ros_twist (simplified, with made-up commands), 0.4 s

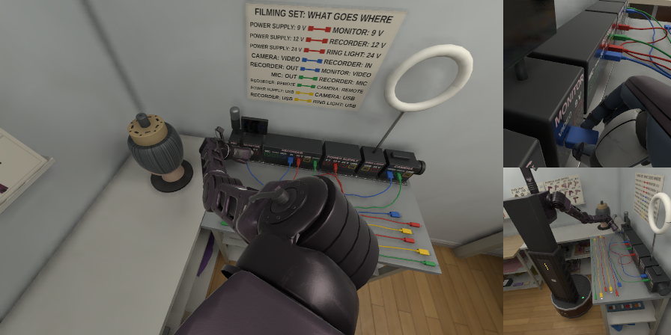R 401 -549 59, 18 -60 -78, -95 -30 1, 3, tips 10 32 103, 12 57 105, 6 38 52, -8 36 47, -18 35 43. Base. Head -59 52. Camera 87 -63 697, 31 -53 -79, -86 -51 0

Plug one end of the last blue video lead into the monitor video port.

twist: {linear: {x: -0.008, y: 0.015, z: 0.001}, angular: {x: 0.00, y: 0.00, z: 0.00}}
gripper: {position: 0.000}
thumb: {thumb_x: -0.022, thumb_y: -0.071, thumb_z: 0.047}
index: {index_x: -0.023, index_y: 0.093, index_z: 0.063}
middle: {middle_x: 0.000, middle_y: 0.000, middle_z: 0.000}
ring: {ring_x: 0.000, ring_y: 0.000, ring_z: 0.000}
little: {little_x: 0.000, little_y: 0.000, little_z: 0.000}
cmd_vel: {linear: {x: 0.000, y: 0.000}, angular: {z: 0.000}}
head: {pan: 0.00, tilt: 0.00}
